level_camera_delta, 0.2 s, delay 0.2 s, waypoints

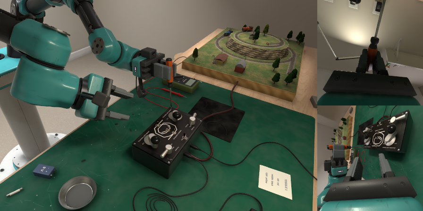R -73 316 419, 81 50 30, -13 66 -74, 44. L 43 280 544, 80 -7 -60, 60 2 80, 17. Camera 465, 3 60 80, 100 -4 0

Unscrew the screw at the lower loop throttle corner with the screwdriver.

R500500500499500499500 L501501503490438509483
